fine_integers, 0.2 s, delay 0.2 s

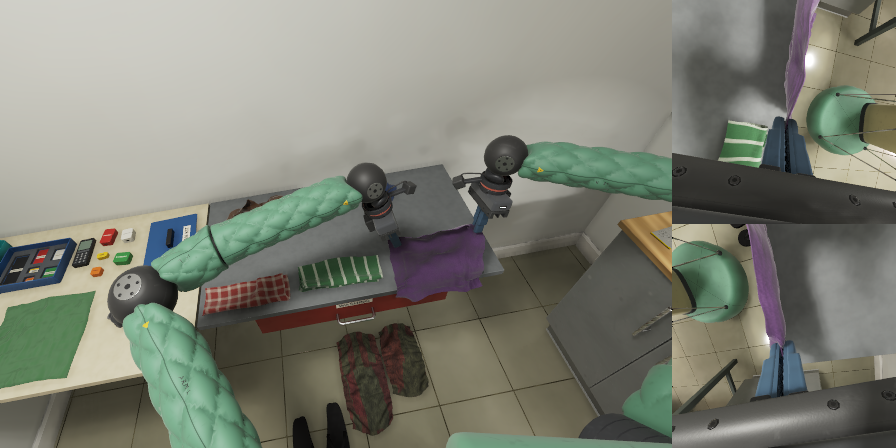R 613 -321 936, -12 15 -98, 99 -11 -14, 2. L 641 -103 936, -17 -32 -93, -98 17 12, 2. Base. Camera 145 148 1645, 64 -13 -75, -28 -96 -7
61348,-32076,93598,-22048,-19624,-113,240,64130,-10322,93587,18206,-21129,1853,192,0,0,0

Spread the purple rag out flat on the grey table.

62228,-32170,93173,-21909,-19564,71,0,64994,-10411,93106,18109,-21127,1564,24,-9,7,0
